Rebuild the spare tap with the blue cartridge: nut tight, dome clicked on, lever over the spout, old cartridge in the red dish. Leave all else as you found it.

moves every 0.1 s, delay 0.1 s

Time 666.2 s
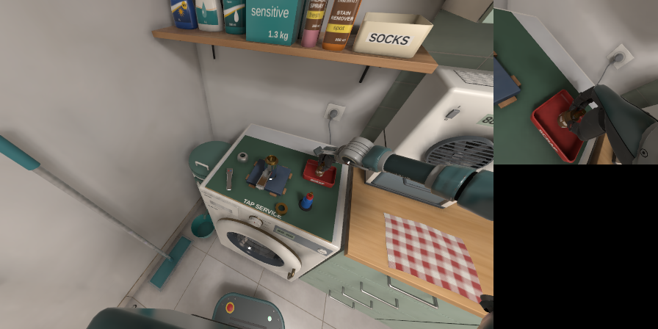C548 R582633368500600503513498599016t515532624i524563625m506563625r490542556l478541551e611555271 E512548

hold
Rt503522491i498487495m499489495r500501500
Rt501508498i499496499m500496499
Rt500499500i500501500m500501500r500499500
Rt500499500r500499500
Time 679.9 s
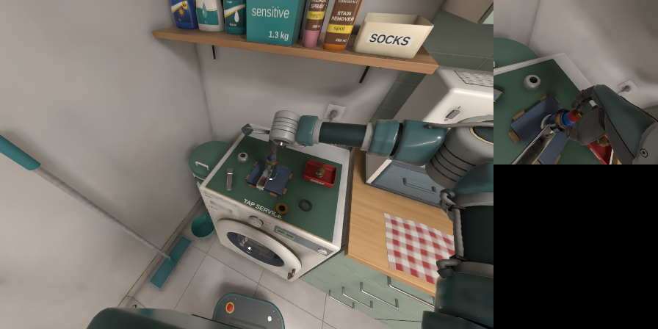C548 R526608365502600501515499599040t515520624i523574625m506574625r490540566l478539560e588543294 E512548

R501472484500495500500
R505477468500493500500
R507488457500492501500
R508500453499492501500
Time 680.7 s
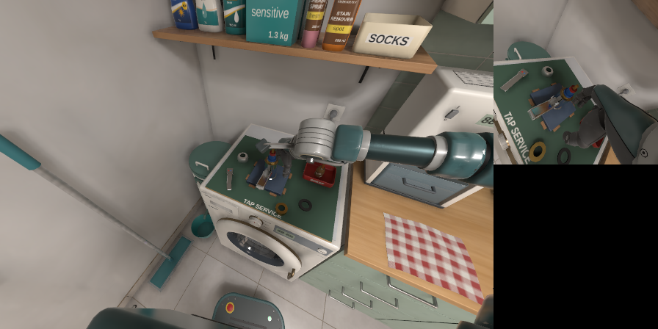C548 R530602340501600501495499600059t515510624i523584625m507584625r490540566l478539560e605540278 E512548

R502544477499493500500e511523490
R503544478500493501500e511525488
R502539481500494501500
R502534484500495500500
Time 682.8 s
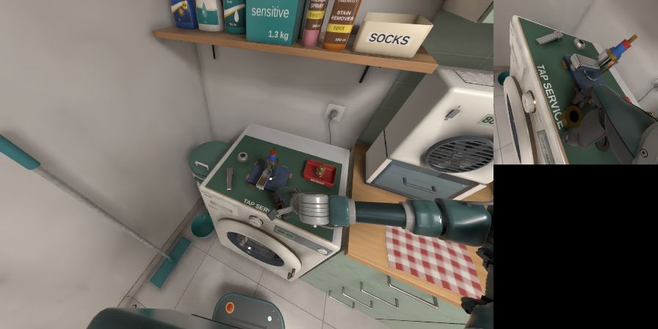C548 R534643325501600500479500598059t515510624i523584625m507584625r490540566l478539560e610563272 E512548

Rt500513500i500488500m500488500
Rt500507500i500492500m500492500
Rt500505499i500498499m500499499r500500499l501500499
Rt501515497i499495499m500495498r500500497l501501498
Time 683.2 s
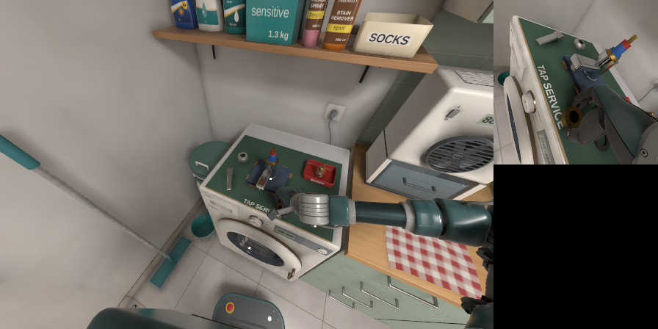C548 R533643325500600500479500598043t515517625i524575626m507575626r490540566l478539560e610563272 E512548

Rt502524494i499491498m499491496l501500497
Rt502523494i499489498m499489496r500500497l501500497
Rt502524494i499485497m500486496r500500497
Rr500500497l500500498
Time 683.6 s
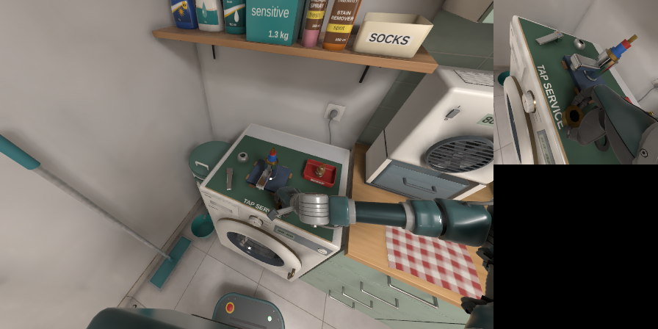C548 R533643325500600500479500598040t515521624i524576625m506575625r490540563l479539556e610563272 E512548

Rm500487497r500500497l500500498
Rt502525494i498487498r500500497l500500498
hold
Rr500501498l500501498
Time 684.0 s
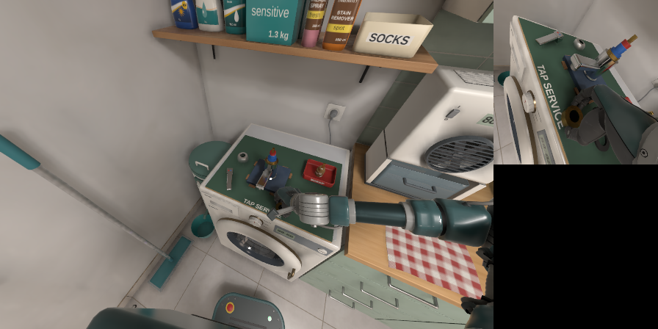C548 R533643325500600500479500598040t515520624i524575625m506574625r490540559l479539554e610563272 E512548

hold
R499499499
R499493500r499501499l500501499
R499485500
R498480504500499500500
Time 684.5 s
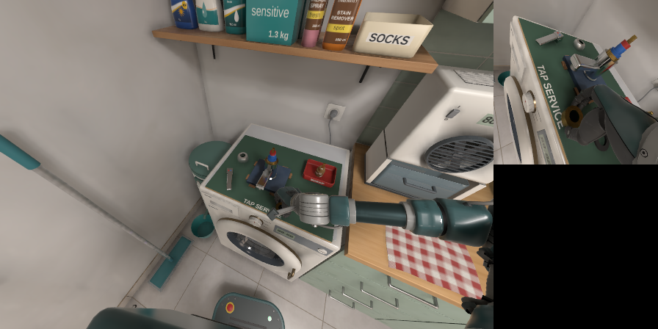C548 R533642325500600500479500598040t515520624i524575625m506574625r490541557l479540552e610562272 E512548

R498478508500498500500r500501499l500501499
R496472515500497500500e498477505
R495466521500496500500
R494461524500495500500
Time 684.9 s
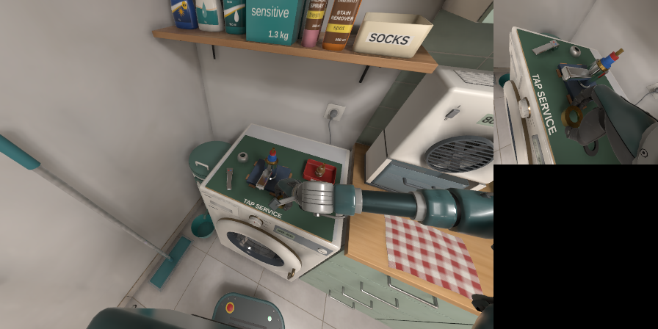C548 R533632329500600500476500597040t515520624i524575625m506574625r490542556l478542551e610555273 E512548

R494459525500495500500
R494458526501495500500
R494459525501495500500
R494459525500495500500
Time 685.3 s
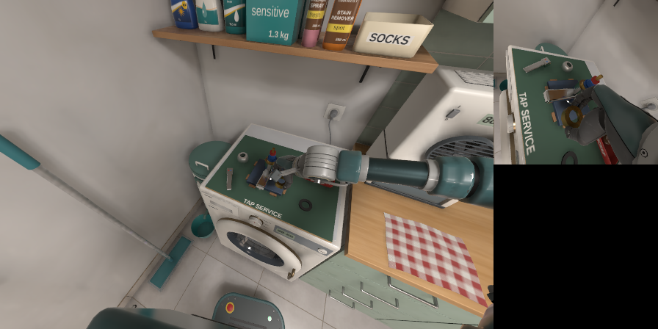C548 R531615340500600501469499595040t515520624i524575625m506574625r490542556l478542551e607544276 E512548

R494459526500495500500
R493462530501494500500
R492469532501494500500
R492486533500495500500e483495517
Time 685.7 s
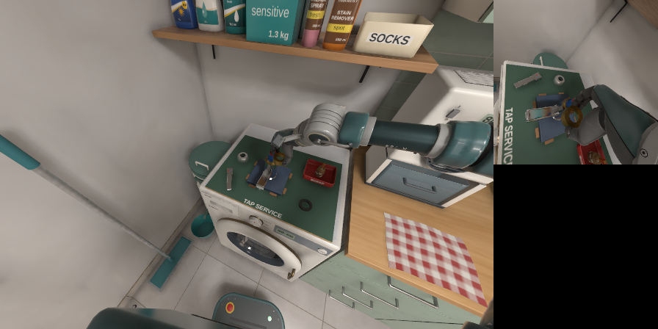C548 R529598352500600501461499592040t515520624i524575625m506574625r490542556l478542551e603535279 E512548

R493503531500496500500
R495515521501497500500
R497520510501498500500t501525493r500501500
R499519503
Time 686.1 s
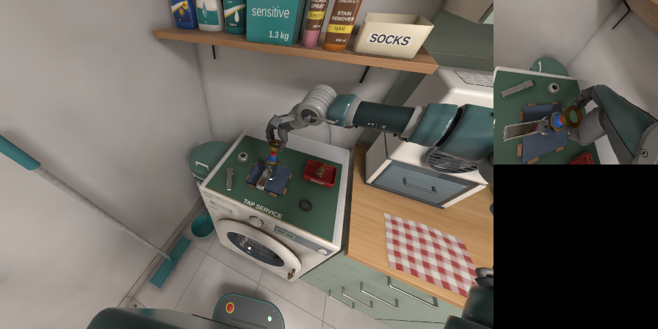C548 R526597365499600501455499589040t515520624i524575625m506574625r490542556l478542551e596536286 E512548

R499516499
R498509498
hold
hold
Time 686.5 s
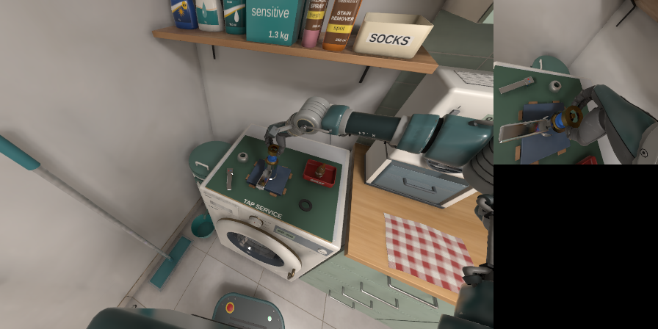C548 R526604366499600501454499589040t515520624i524575625m506574625r490543556l478542551e596539287 E512548

hold
R498500498
R498501497
R498504497
R498505498
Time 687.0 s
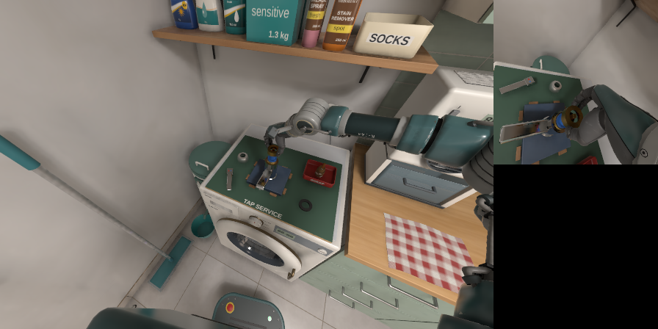C548 R526605365499600501454499589040t515520624i524575625m506574625r490543556l478542551e596539287 E512548

R499503499
hold
hold
hold
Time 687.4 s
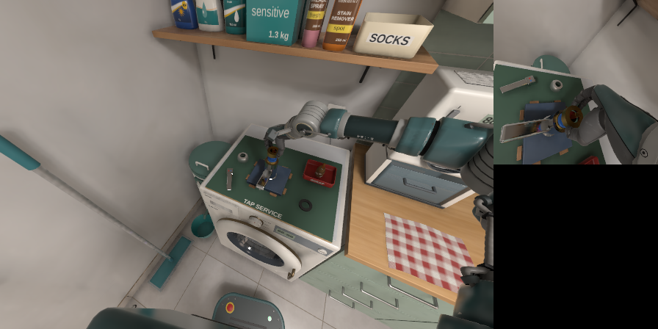C548 R526606365499600501455499589040t515520624i524575625m506574625r490543556l478542551e596540287 E512548

R498500499
hold
R499502499
R499504499
R499506499
R498505499
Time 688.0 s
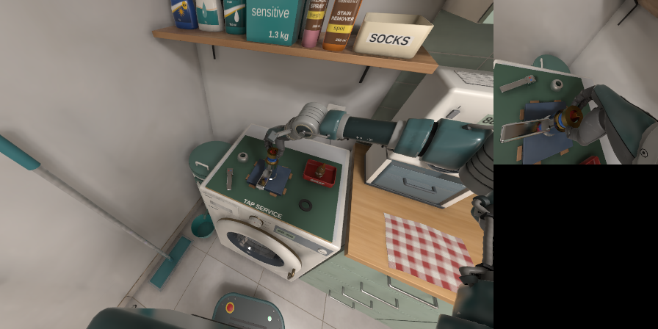C548 R526607365499600501455499589040t515520624i524575625m506574625r490543556l478542551e596541287 E512548

R498503499
hold
R499499499
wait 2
R498500499
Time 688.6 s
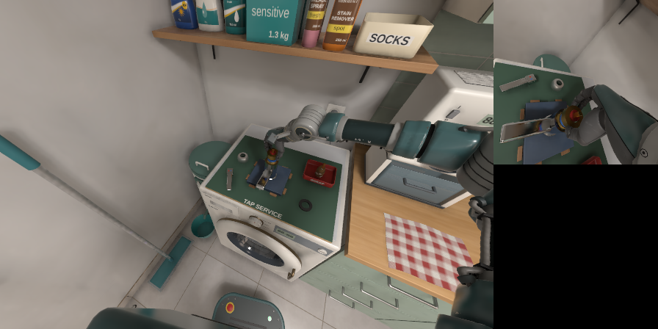C548 R526609365499600501455499589040t515520624i524575625m506574625r490543556l478542551e596542288 E512548

hold
R498503498
R499505498
R499506499
R499505500
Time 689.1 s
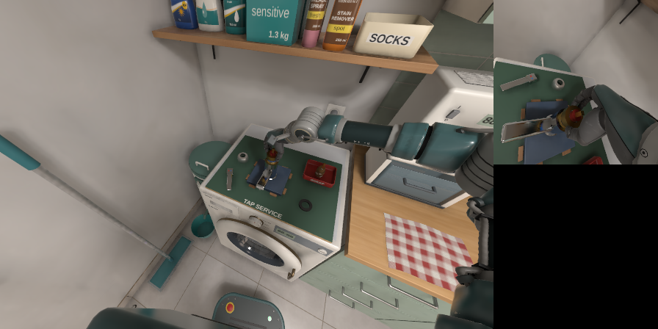C548 R526610365499600501454499589040t515520624i524575625m506574625r490543556l478542551e596542288 E512548

R498503499
hold
hold
hold
R499502499
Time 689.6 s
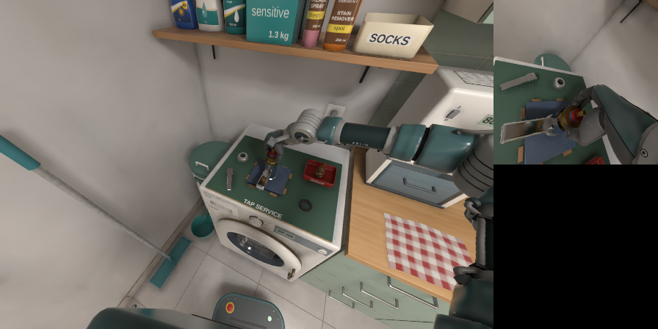C548 R525612365499600501455499589040t515520624i524575625m506574625r490543556l478542551e595543288 E512548

R499504499
R499505500499500499500
R499504500499502499500
R499502499500512500500
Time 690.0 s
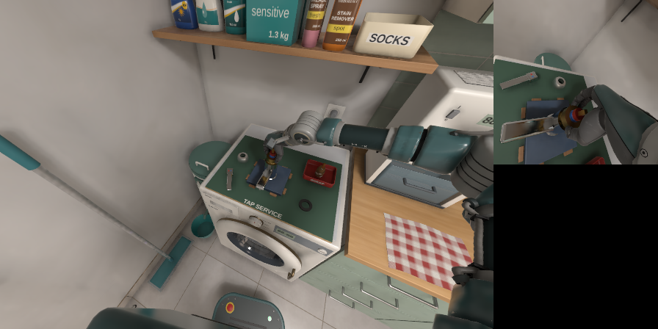C548 R525613365500600501455499589040t515520624i524575625m506574625r490543556l478542551e595544289 E512548

R500500499500525500500
R499500499500538500500
R499500500500548500500i498486497
R499500500500554500500
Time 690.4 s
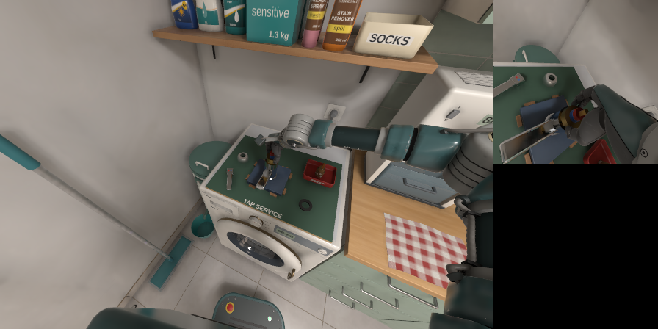C548 R526614365500600500487500599040t514520624i524575626m506575625r490543556l478542551e592543291 E512548

R500500500500556499500
R500500500500556499500
R500499500500556500500
R500499499500556500500
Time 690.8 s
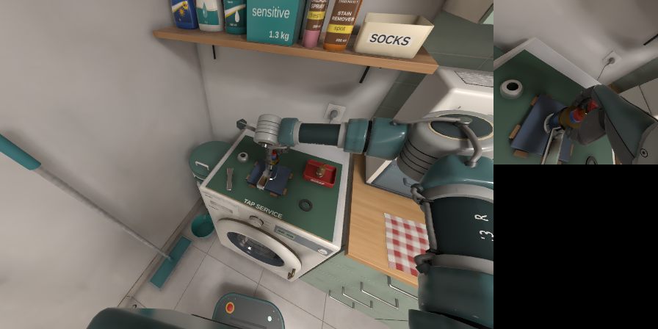C548 R526614365500600500563500577040t514519624i523574625m506574625r490543556l478542551e577545301 E512548

R500499499500556500500
R500500499500556500500t503526494m500489497e453509514
R499500499500555499500e453503509
R499499499500555500500
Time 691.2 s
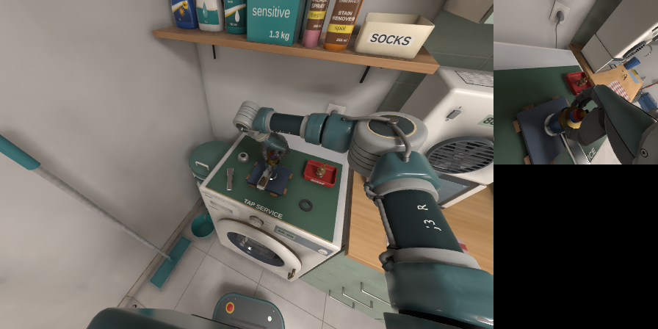C548 R526614365499600500600501505040t514519624i523574625m506574625r490543556l478542551e559549307 E512548

R499500498500552500500t503520496i499490498m500492498
R499500498500523500500t501507499i499496499m500496499
R499500498500489500500t500499500i500501500m500500499
R500499499501463500500t499498500m500501500
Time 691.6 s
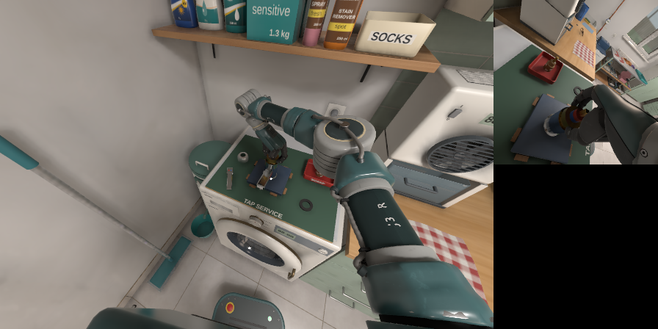C548 R526614365500600500583500444041t514519624i524575625m506575626r490543556l478542551e545553309 E512548

R501499499500450500500t499498500i500501500m500501500
R501499499500445500500t499498500i500502500m500502500
R500500499500445500500t500495500i500505500m500504500r500500501l500500501
R500500499500445500500t500493500i500506500m500506500r500498503l500498504
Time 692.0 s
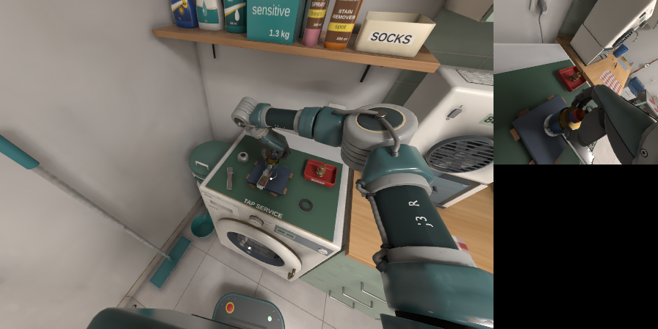C548 R526613365500600500600500507046t514516624i523577625m506576625r490543556l478542551e558545307 E512548

R499499499499445500500t501496500i500504500r500497504l500499503
R499499499499445500500r500497504l501498505
R499500499500445500500t501504500i500498500m500497500r500499507l501499506
R499500498500445500500t500510500i500492500m500491500
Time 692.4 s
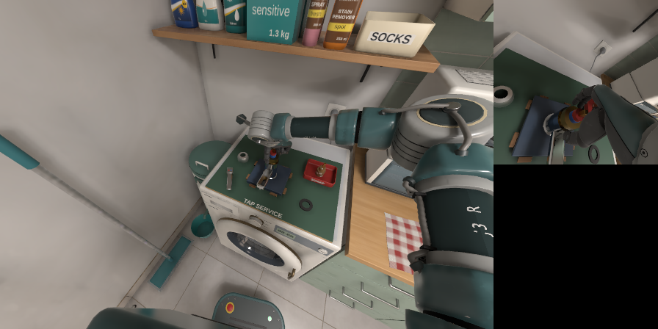C548 R526613365500600500562500579057t515510624i523582625m506582625r490540560l478540555e576539300 E512548

R499499499500446500500t500503500i500499500m500499500
R499499499500453501500t501511499i500495500m500496499r500501499l500500499e526498482
R498500499500460501500t502518497i499491499m500493498r500500497l501500497
R498499500500465501500t502525494i499486498m500487497r500500497
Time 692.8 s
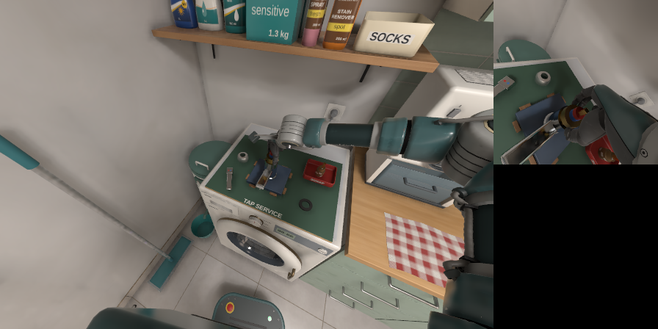C548 R526614365501600500488500599045t515518624i523578625m506578625r490540565l479539559e590538291 E512548

R499499500500487501500m500488497r500500497l501501497
R499500500501514500500t502524493i499485497m500487496r500500497
R498500499500535499500r500500497l500500498e489507510
R498500500500548500500m500487497r500500497l500500498
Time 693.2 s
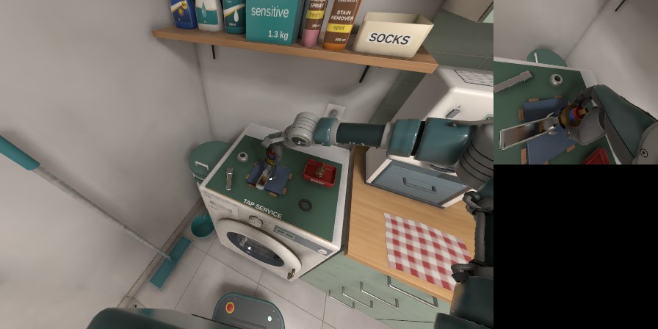C548 R526614365500600500469500595040t515521624i524576625m506575625r490540561l479540555e592538290 E512548

R499500500501555500500t503524494l500500498
R499499500501557500500r500501498l500501498
R499500500500557500500
R499500500500556499500
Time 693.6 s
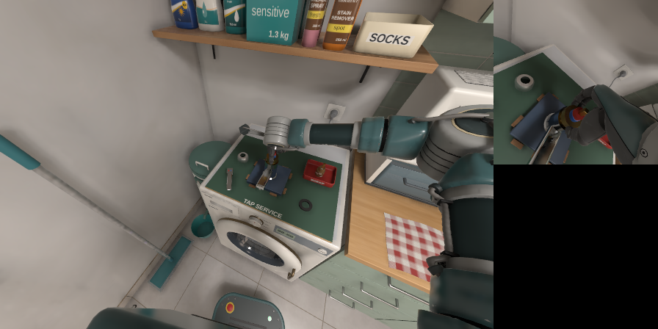C548 R526614365499600500544500590040t514520624i524575625m507574625r490540558l479540553e581541298 E512548

R499499500500556499500t504526493i499488498m499489497r499501499l500501499
R499499500500556499500
R500500500500557499500
R500500500500557499500r500501499l500500499e455513510
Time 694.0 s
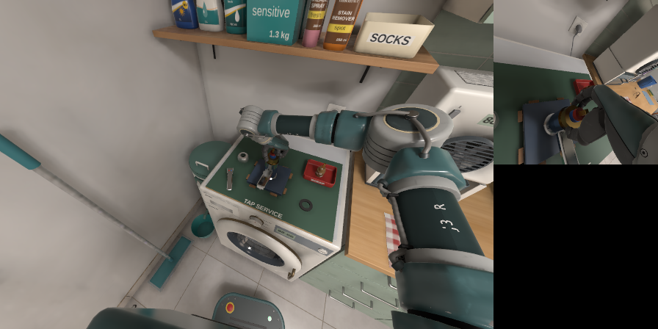C548 R526614365499600500596501529040t514520624i524575625m506574625r490541557l478542552e564546306 E512548

R499499499500556500500
R500499499501555500500
R500499499500538500500e471512503
R500499498500516500500
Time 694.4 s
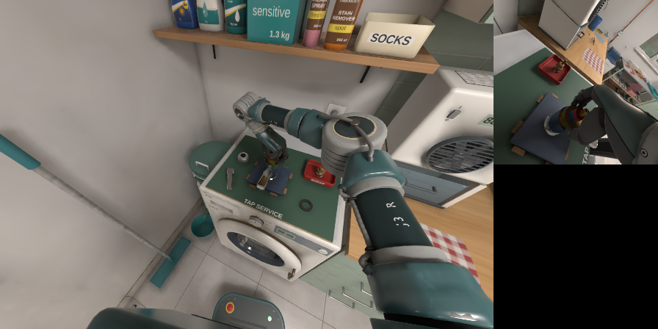C548 R526614365499600501586501449040t514520624i524575625m506574625r490542556l478542551e547552309 E512548

R500499498
hold
R500499499500499500500t504522495i499489498m500490497r500501500
R500499499499490500500t502509498i499496499m500496499
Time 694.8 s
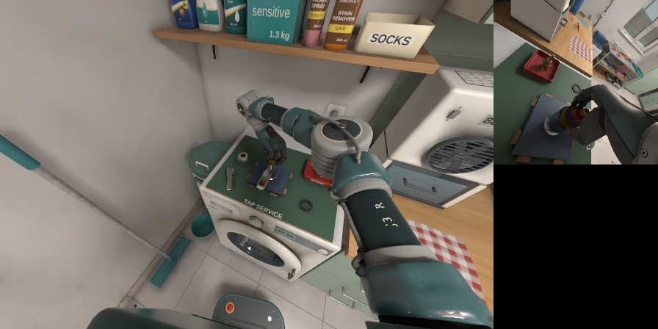C548 R526615365499600501578501437040t514520624i524575626m506574625r490542556l478542551e544553309 E512548

R501499499499477500500t500499500i500501500m500501500r500499500e513499500
R501499499500463500500t499499500r500499500
R501500499500452501500t499499500i500501500m500502500e532479495
R500500498500446500500t499499500i500502500m500502500
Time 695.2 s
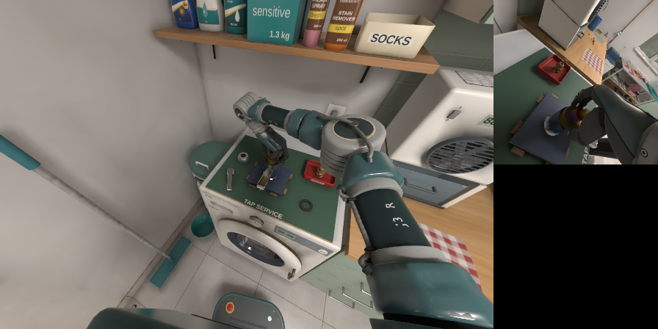C548 R526614365499600500594501465044t515518624i524576625m506576625r490542556l478542551e550551309 E512548

R500499498500445500500t499496500i500505500m500504500
R500499498500445500500t500493500i500506500m500506500r500498503l500499501e543492487
R499500499500445500500i500504500r500499506l501498505
R499500499500445501500t501498500m501502500r500499505
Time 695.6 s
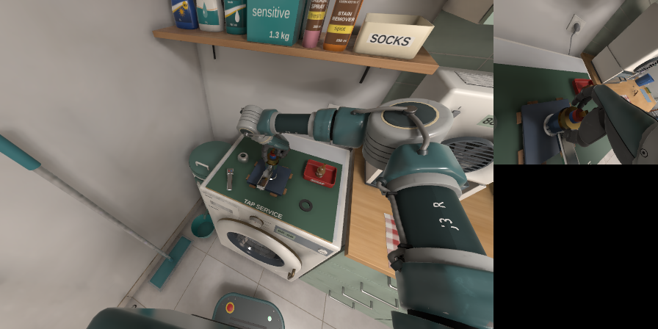C548 R526614365499600500589501545053t514513624i524581626m506580625r490541557l478541551e567543305 E512548

R499499499500445501500t500503500i500498500m501498500r500500507l501499507
R498500498500445500500t500510500i500492500m500492500
R498500499500445500500t500502500i500499500m500499500
R499500499500451501500t501509499i500496499m500496499r500500499l500500499e526496481
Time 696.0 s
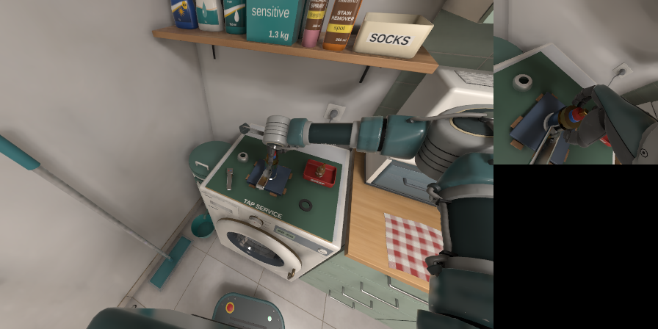C548 R526614365500600499527501596050t515514624i524579626m506579625r490540565l479539559e585541296 E512548

R499499499500460501500t501518497i499491499m500492498r500500497l500500497
R499499500500465501500t502526494i499486498m500487497
R498499500501484501500r500500497l501501497
R498499499501511501500t502524494i499486498m500487497r500500497
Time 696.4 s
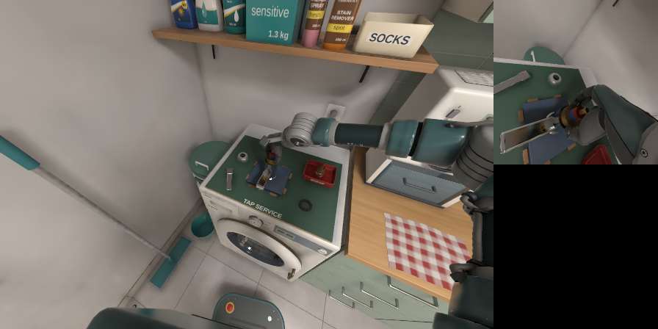C548 R526614365500600499463501593041t515521624i524577625m506576625r490540563l479539557e593540289 E512548

R498499499499533500500r500500497l501501498e490505509
R498499500499548500500r500500497l500500498
R498500500500555499500l500500498
R499499500500557499500t505524493r500501497l500500498
